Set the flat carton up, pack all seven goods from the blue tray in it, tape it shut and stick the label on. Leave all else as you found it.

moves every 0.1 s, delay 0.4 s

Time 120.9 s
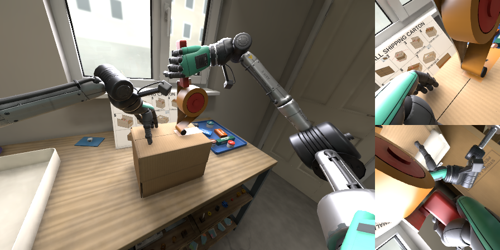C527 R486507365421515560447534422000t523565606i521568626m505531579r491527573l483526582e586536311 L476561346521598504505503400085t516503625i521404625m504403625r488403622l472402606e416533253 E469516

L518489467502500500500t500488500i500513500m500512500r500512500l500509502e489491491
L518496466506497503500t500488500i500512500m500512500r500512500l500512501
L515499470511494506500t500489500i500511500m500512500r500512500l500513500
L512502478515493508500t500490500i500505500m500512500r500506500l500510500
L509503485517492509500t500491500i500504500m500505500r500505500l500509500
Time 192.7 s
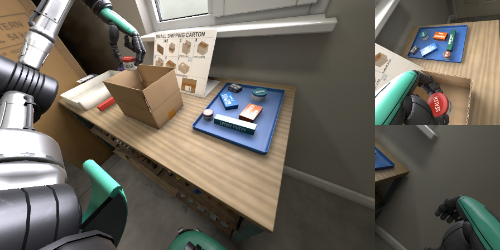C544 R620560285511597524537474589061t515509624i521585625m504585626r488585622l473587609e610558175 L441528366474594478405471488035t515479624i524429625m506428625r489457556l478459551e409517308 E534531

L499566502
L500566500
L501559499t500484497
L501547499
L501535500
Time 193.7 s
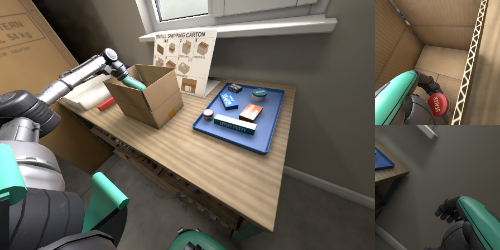C544 R620560285511597524537474589061t515509624i521585625m504585626r488585622l473587609e610558175 L428581373474594476407469482035t514479624i524429625m506428625r489457556l478459551e400530303 E534531

Lt501488498i499506499m500507498
Lt500496499i500502499m500502499
Lt500501500i500499500m500499500
L500500499t500501500i500499500m500499500
Lt500501500i500498500m500498500
Lt500502500i500498500m500498500
L500499500t500505500i500494500m500494500r500501501l500501501
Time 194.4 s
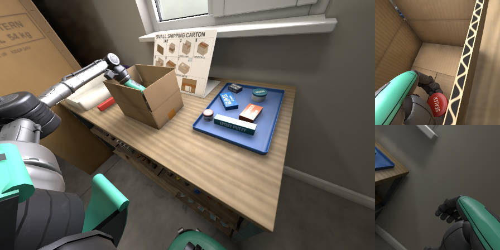C544 R620560285511597524537474589061t515509624i521585625m504585626r488585622l473587609e610558175 L428584374474594477407469481037t514480624i524429625m506427625r489457556l478459551e399531303 E534531

Lt500507500i500493500m500493500r500501502l500501504
Lt501505500i500494500r500502506l500501503
Lt501502500r500501504l501501506
Lr500501507
Ll501501504
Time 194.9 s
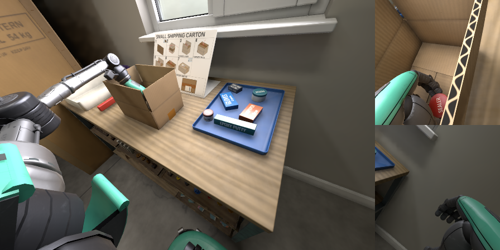C544 R620560285511597524537474589061t515509624i521585625m504585626r488585622l473587609e610558175 L428584373474594477407469481047t514484624i524423625m506422626r490458556l478459552e399531302 E534531

L500499500r500501503
L500494500r500500501
L500485500
L500464500r500500501
L500445499
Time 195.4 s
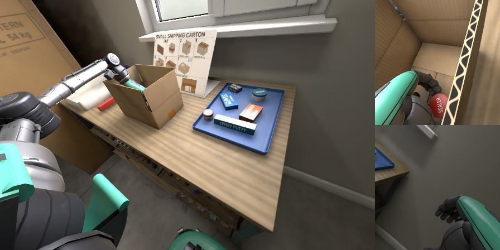C544 R620560285511597524537474589061t515509624i521585625m504585626r488585622l473587609e610558175 L428584373474594477407469481054t515488624i524419625m506418626r490460565l478461559e399531302 E534531

Re500501500 L500436499e508484506
L501435500e513480509
L505435501500499501500e518478512
L513439502500497500500e522477514
L530452505500492499500e523479513
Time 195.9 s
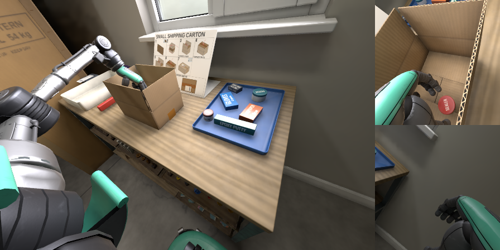C544 R620560285511597524537474589061t515509624i521585625m504585626r488585622l473587609e610558176 L428566373474594477407470481054t515488624i524419625m506418626r490460566l478461559e400529303 E534531

L547467509501488498500e522483511
L557483511501485498500e519489508
L561495512502484498500
L562501512502483497500
L562503512502483497500
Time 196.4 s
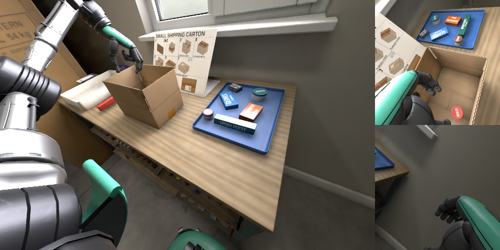C544 R619560285511597524537474589061t515509624i521585625m504585626r488585622l473587609e610558176 L440535376478594476409471471054t515488624i524419625m506418626r490460566l478461559e411516310 E534531

L562504512502482496500
L563505512503481496500
L561509512503478496500e518496505
L559514511504474495500
L553517509504472495500
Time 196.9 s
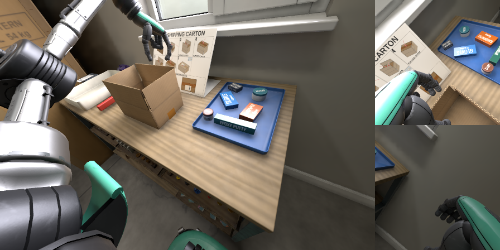C544 R619560285511597524537474589061t515509624i521585625m504585626r488585622l473587609e610558176 L470534381489596473419475446054t515488624i524419625m506418626r490460566l478461559e420513313 E534531

L547520508504471495500
L543521508504471494500
L542523507504471494500
L540523506504471495500e524497504
L540522506504471495500e530496504
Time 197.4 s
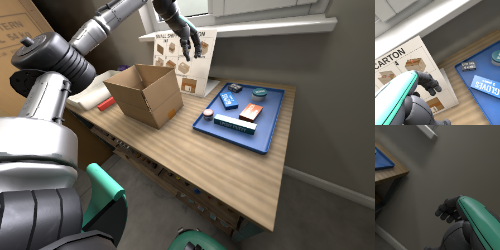C544 R620560285511597524537474589061t515509624i521585625m504585626r488585622l473587609e610558176 L502541387507597477450484415054t515488624i524419625m506418626r490460566l478461559e430512317 E534531

L540522506504471495500e537497503
L541523506504472495500
L541523506503472495500
L540526505503472495500
L535534505503475496500
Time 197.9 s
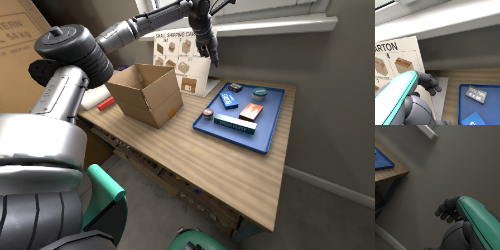C544 R619560285511597524537474589061t515509624i521585625m504585626r488585622l473587609e610558176 L524552391524597493500492400054t515488624i524419625m506418626r490460566l478461559e441511319 E534531

L528540504503479497500
L515528502502488498500
L505510500501496499500
hold
hold
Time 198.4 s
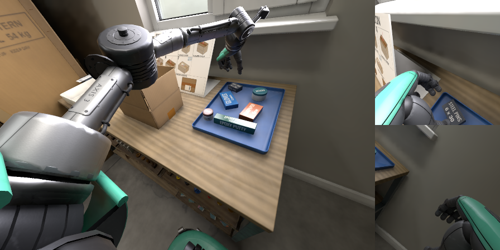C544 R619560285511597524537474589061t515509624i521585625m504585626r488585622l473587609e610558176 L545567395531594512547496412054t515488624i524419625m506418626r490460566l478461559e468516318 E534531

L499504500t500503500i500497500m500498500
L500508501t500508500i500491500m500492500
L500509500t500512500i500488500m500489500
L500507499t500509500
L500507500
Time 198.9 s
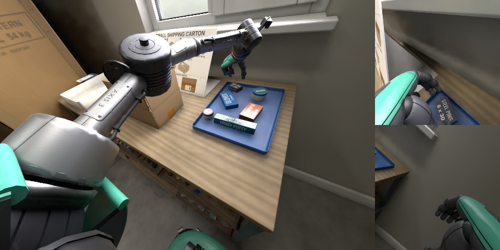C544 R619559285511597524537474589061t515509624i521585625m504585626r488585622l473587609e610558176 L548572396531594515553496415054t515488624i524419625m506418626r490460566l478461559e476521317 E534531

L500508500
L500509500
L500509500e503501499
L500509500
L500510499
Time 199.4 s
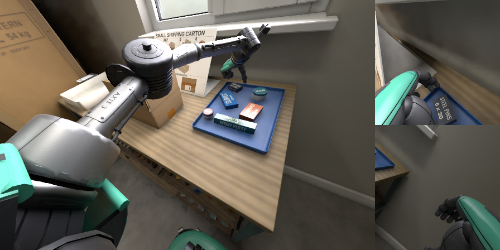C544 R619560285511597524537474589061t515509624i521585625m504585626r488585622l473587609e610558176 L548577396531594515553496415077t515499624i524407625m506407626r490460566l478461559e476523317 E534531

L500512499
L500512500
L500511500
L500509499
L500505499
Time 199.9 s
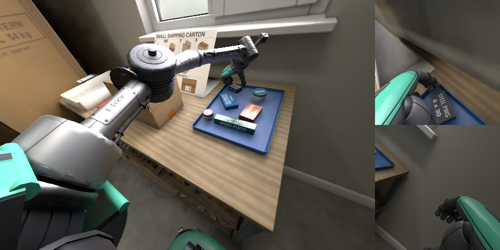C544 R620560285511597524537474589061t515509624i521585625m504585626r488585622l473587609e610558176 L548583396531594515553496415078t515500624i524407625m506407626r490460566l478461559e477525317 E534531

hold
hold
hold
Lt500493500i500506500m500505500
Lt500488500i500511500m500511500
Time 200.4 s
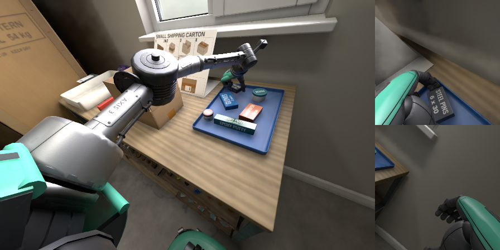C544 R620560285511597524537474589061t515509624i521585625m504585626r488585622l473587609e610558176 L548587396531594515553497415078t515500624i524407625m506407625r490460566l478461559e478527317 E534531

Lt500487500i500512500m500512500
Lt500488500i500512500m500512500
L500499500t500500501i499500500m500501500
Lt500493500i500501500m500502499r500500499l500500499
Lt501485499i499504500m500504499r500500497l501500497
Lt501481497i500507499m500507498
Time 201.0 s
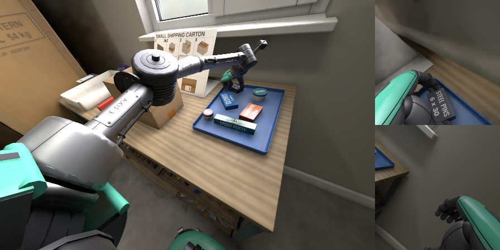C544 R619560285511597524537474589061t515509624i521585625m504585626r488585622l473587609e610558176 L548588396531594515553496415057t515490624i524417625m507417626r490460566l478461559e478527317 E534531

Lt501483498i499508499r500500497l501499497
Lt501482497i499510499m499510498r500500497l501499497
hold
Lr500500497l500500498
Ll500500498
L499485499r500499497l500500498
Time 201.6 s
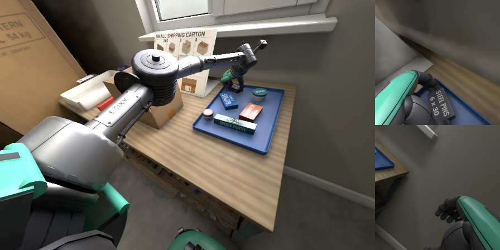C544 R620560285511597524537474589061t515509624i521585625m504585626r488585622l473587609e610558176 L548588396531594515553496415055t515487624i524417625m507417625r490460563l479461556e478528317 E534531

L498460499
L490443498499506501500e480470503
L477443494498515501500r500499498l500499499e456466507
L466451491498522501500e439472508
L460461490497527501500e433482504
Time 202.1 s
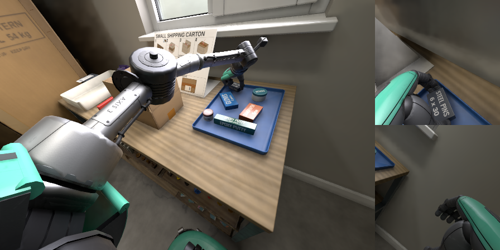C544 R619560285510597524537474589061t515509624i521585625m504585626r488585622l473587609e609558175 L548583395531594515553496415055t515488624i523418625m506418625r490460558l479460553e477526317 E534531

L458467490497529501500t500482498r500498499l500499499
L458470489497529501500
L459471489497529501500
L459472489497529501500
L458472489497529502500
